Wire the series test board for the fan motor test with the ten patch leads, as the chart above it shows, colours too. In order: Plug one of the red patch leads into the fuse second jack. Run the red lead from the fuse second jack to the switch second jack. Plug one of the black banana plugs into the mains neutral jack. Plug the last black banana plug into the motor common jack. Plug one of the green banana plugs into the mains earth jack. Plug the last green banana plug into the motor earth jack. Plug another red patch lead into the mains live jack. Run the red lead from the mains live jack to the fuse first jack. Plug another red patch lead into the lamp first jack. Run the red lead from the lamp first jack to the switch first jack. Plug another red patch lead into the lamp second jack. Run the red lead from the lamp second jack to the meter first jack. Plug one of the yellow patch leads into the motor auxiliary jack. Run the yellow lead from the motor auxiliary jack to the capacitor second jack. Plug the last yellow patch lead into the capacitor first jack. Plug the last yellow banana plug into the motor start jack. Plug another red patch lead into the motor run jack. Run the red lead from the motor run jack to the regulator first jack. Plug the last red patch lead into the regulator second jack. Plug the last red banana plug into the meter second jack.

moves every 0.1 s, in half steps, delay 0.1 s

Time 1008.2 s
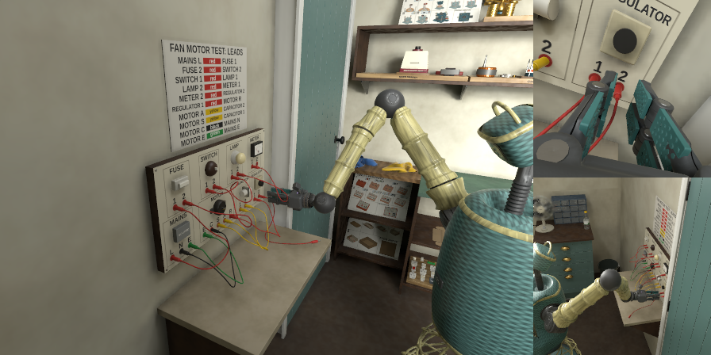C520 R513637564414510550549490586024e627537576

R592496443497506497500e518474473
R577500441494516495503e500478467
R570504440487532490500e481504488
R573508443483546486500e466520501
R568512448478554485500e454514479
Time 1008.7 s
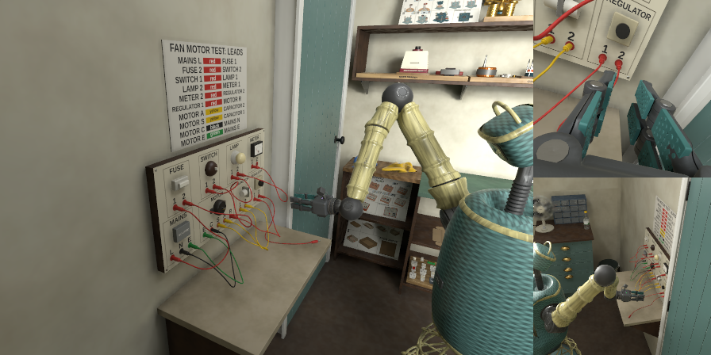C520 R537636548421516559559492580026e630532572

R545516449474560487500e441508455
R525516450470566488504e435512450
R516526457471576492500e422522443
R513540463479586499500e405536435
R503554470493592502500e390554427
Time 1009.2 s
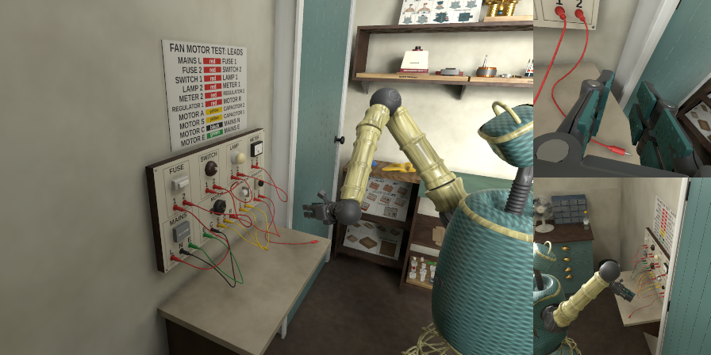C520 R549640535468541585593499536031e614536562

R494566486510594501503e383570423
R493582504520588497500e391570408
R499596518521578492500e408558391
R508584527515554495500e439536396
R514562529507524498500e472510413
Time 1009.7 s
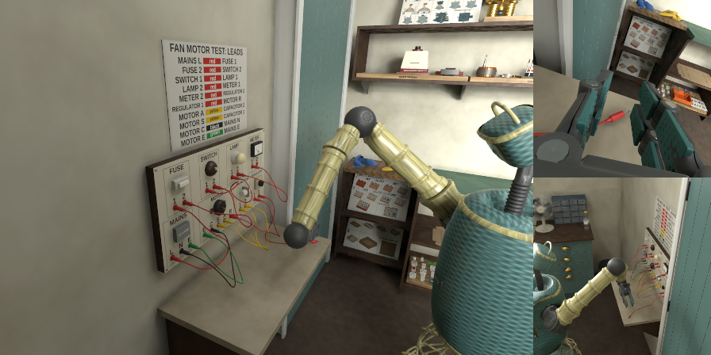C520 R549660533542533585590499456034e586552539

R515536522e493496446
Re501494479
R501502501
hold
hold
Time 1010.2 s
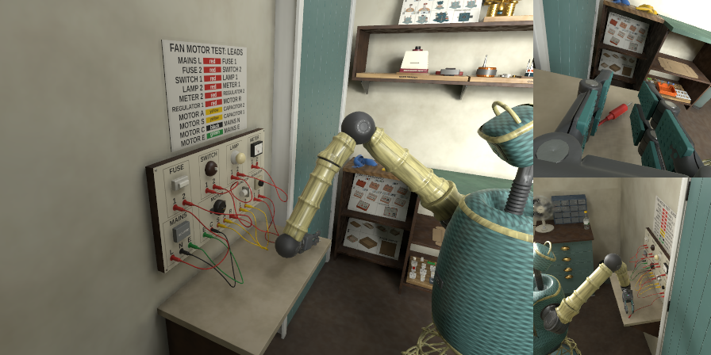C520 R551669538551530581585500447034e582554526

R503504503e500500494
R505514510e498500484
R508518515e497502480
R509518517e497502480
R507516510e495502485
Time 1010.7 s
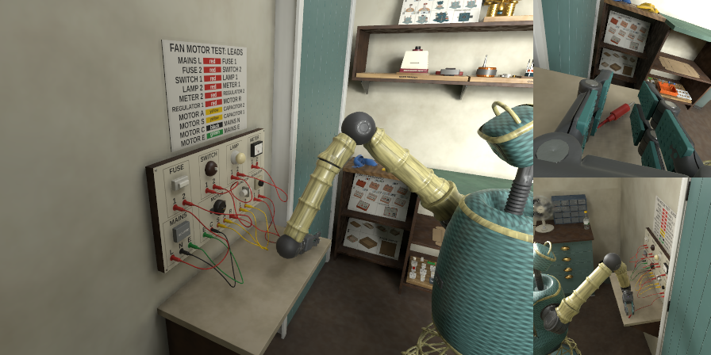C520 R552672540551530581585500447034e582554523

R503512503
R500508500
R500504500500500500466
hold
hold
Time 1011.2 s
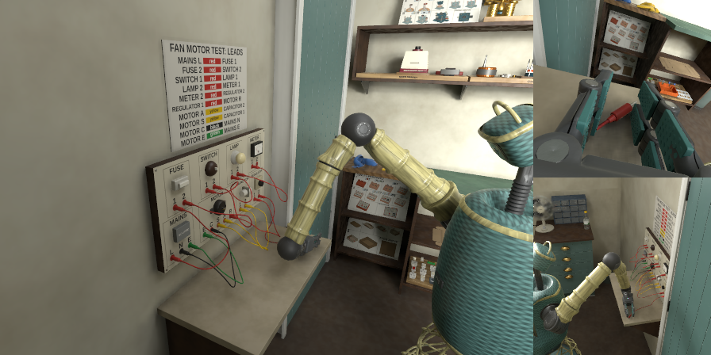C520 R553674541551530581585500447032e581554521

hold
R499504501
hold
hold
hold
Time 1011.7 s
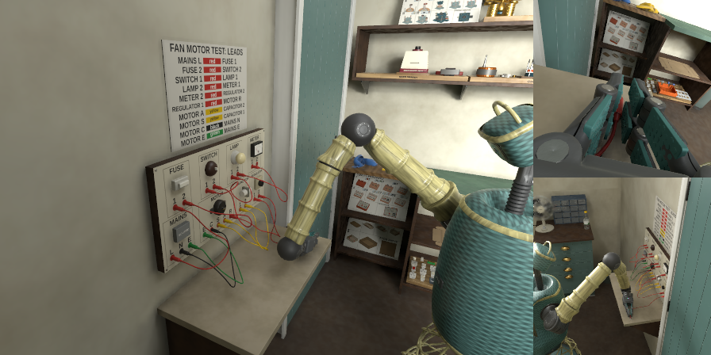C520 R553674541551530581585500447010e581554521

R499474501
R496442504499494501500
R495412511499476501500e562430504
R488396522499454501500e585412509
R478392532499432501500e608402517
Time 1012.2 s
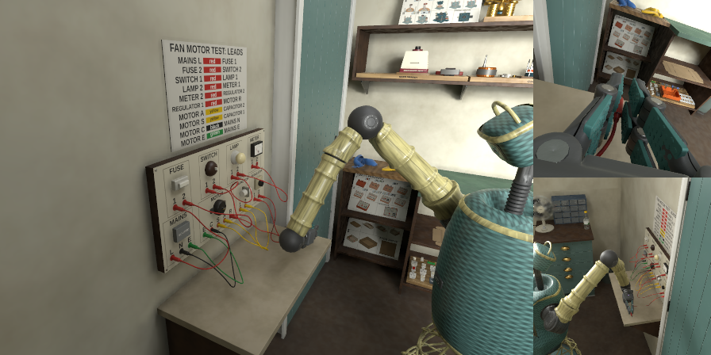C520 R552663542544531584589500454010e589546521

R471396536497418500500e627400529
R467398535499414499500e639408548
R460396534500414500500e649420569
R453400530501418501500e648438585
R447400524503424500500e643458596
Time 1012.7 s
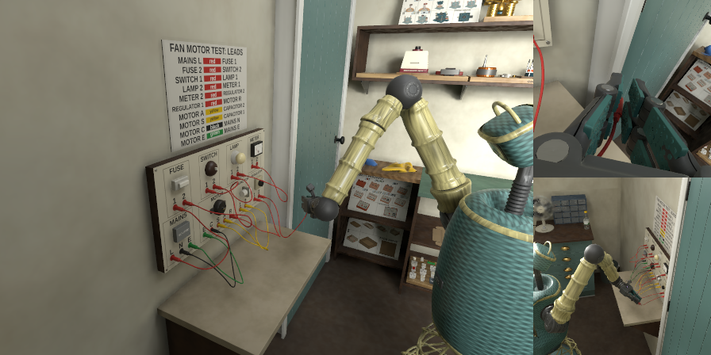C520 R545638551485533593599500516010e623521532

R441402519504432501500e632478599
R438404516503438503500e618496603
R432404511503440503500e605508602
R429408508501444501500e584518598
R420428509499458499500e539524575
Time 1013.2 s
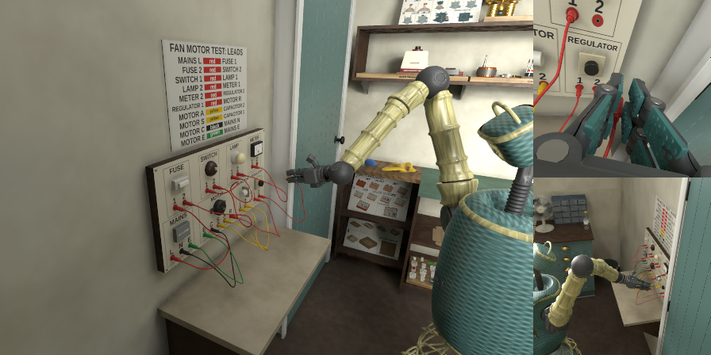C520 R528608557428531562565500576010e656516558

R410450517499472499500e497524547
R417476521e471520525
R441492524500496500500e466516515
R469500518e478508509
hold
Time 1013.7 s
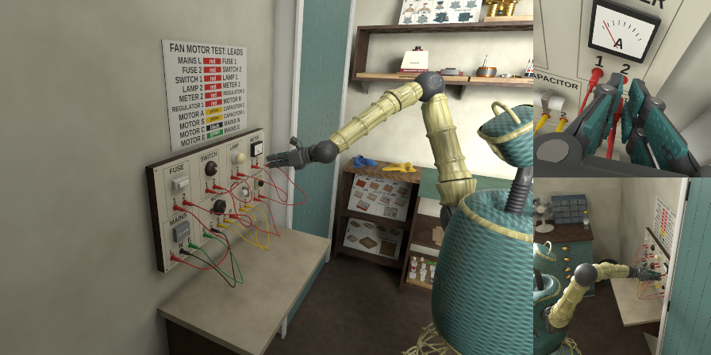C520 R508597561416532544546500589010e657520568

hold
hold
R499500499
hold
hold
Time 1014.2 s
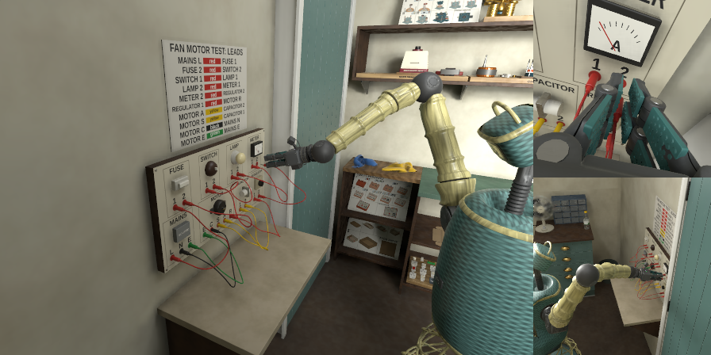C520 R506597562416532544546500589010e656521569

hold
R489502503502500504500
R478504506503500506500
R476504508
R485498508
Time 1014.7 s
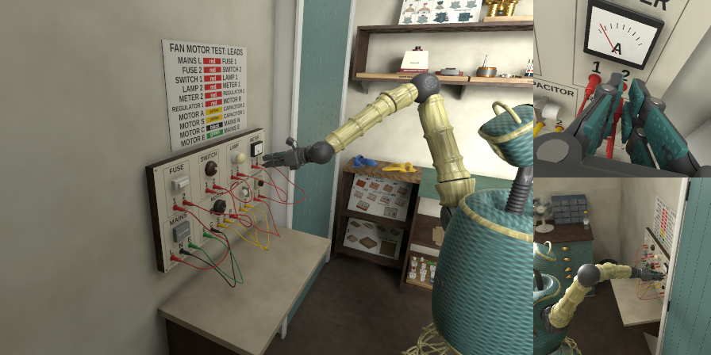C520 R504597563415530544546500589010e653522569

R490496505
R486498506
hold
hold
hold
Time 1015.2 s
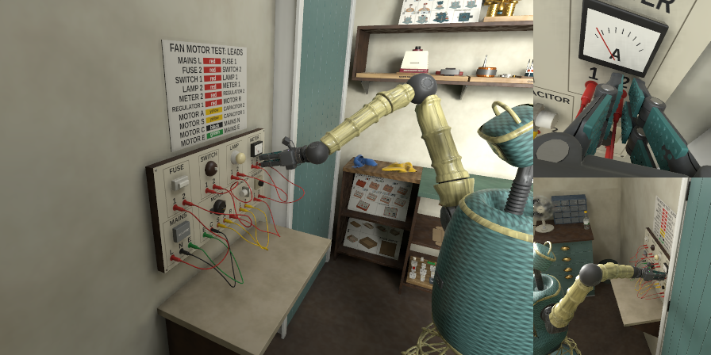C520 R501597565415529545547500588010e651522569

R497502500505500510500
R496502502509500520500
R496500502511500521500
R496498499509500520500
R493498502506500514500
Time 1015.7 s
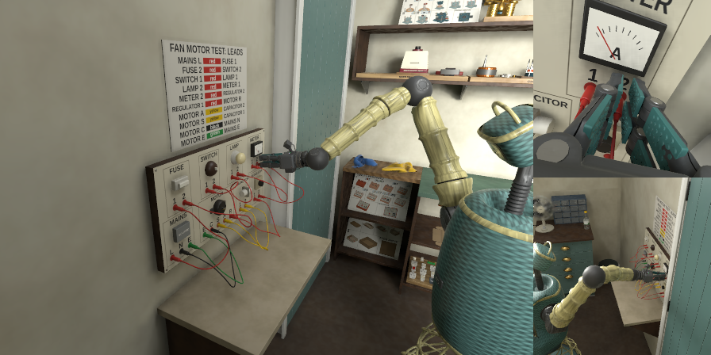C520 R501598565413520546547500588010e648525573

R489498503
R483498506e490512513
R478498509e488512510
R478500509
R480500509
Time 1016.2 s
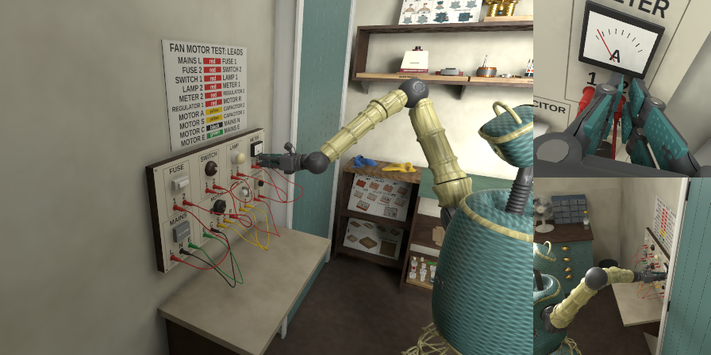C520 R500598565413513547547500588010e646527575

R476500511
R474500514
R475500512
hold
R486500506
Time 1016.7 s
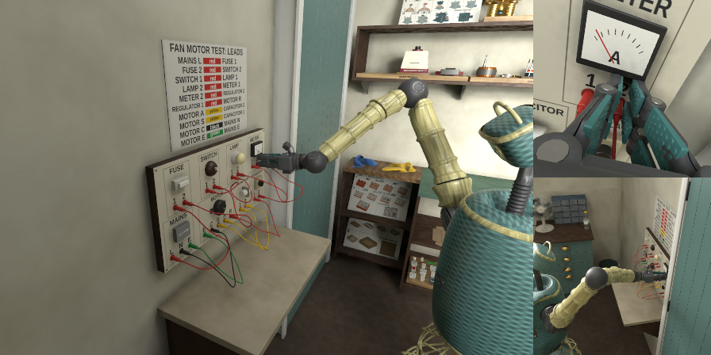C520 R499598566413514547547500588011e645527574

R490500502502498504513
R492500503
hold
hold
hold
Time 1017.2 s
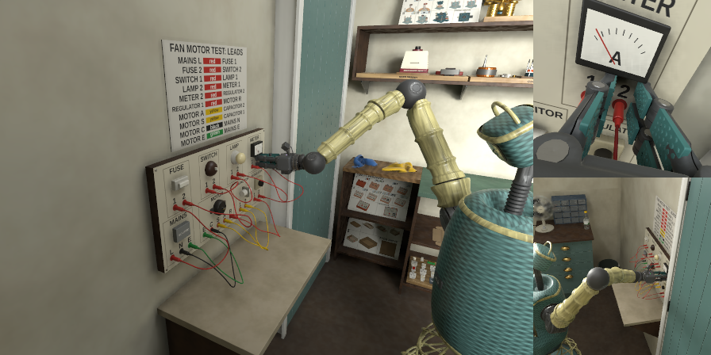C520 R497598566412512546546500589024e645528575

hold
R522498488
R545498476
R567496464e539482493
R579496457e548480493
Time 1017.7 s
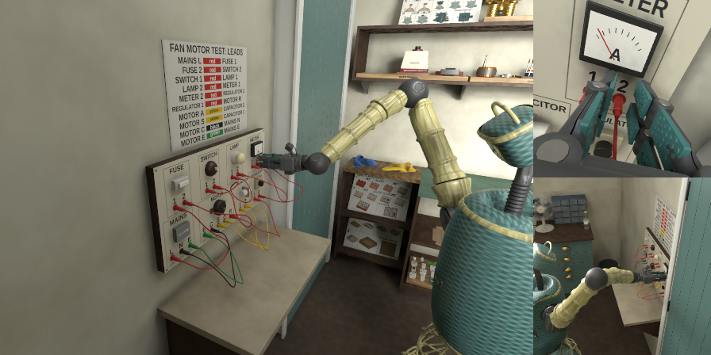C520 R501598565412512546546500589023e648527575

R589498452e558478488
R599498448e561482494
R603498446500502500500e555512541
R600498446500502500505e539546587
R585502451498504496500e519552581
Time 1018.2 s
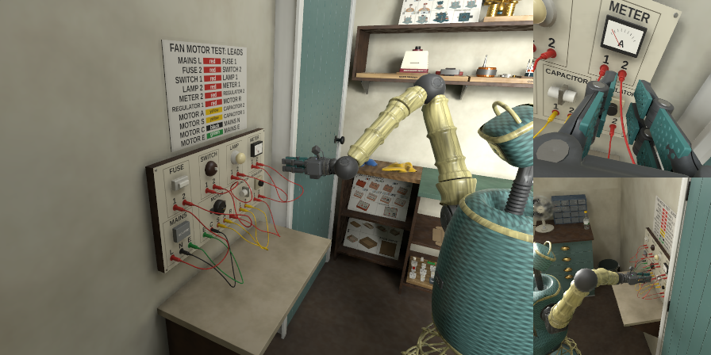C520 R527597550412511546546500589024e663524577

R569502447496506493519e499540557
R558504436493510487500e473530535
R550512435489514479519e453528521
R549516445487516476500e448528517
R547514459487516479500e454528517
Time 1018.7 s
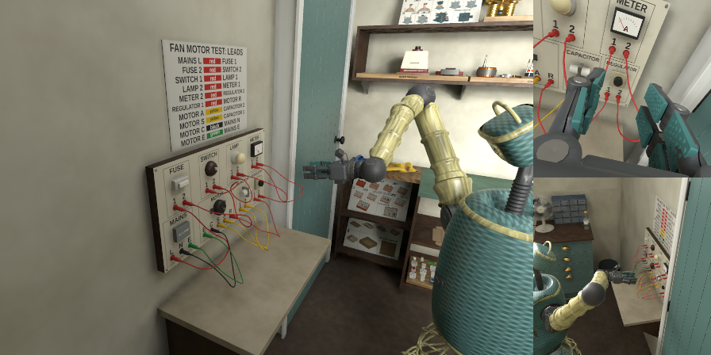C520 R546598535417523551553500585057e661534591

R529506478e472518512
R508504491
R500502497499500499500
hold
R500498500
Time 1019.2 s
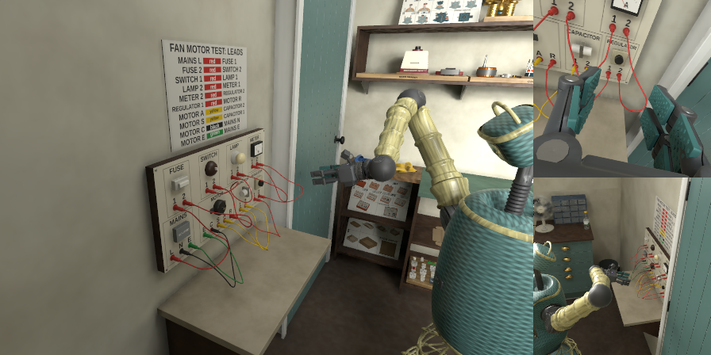C520 R553600529423533555558500581059e655538594

hold
hold
hold
hold
hold
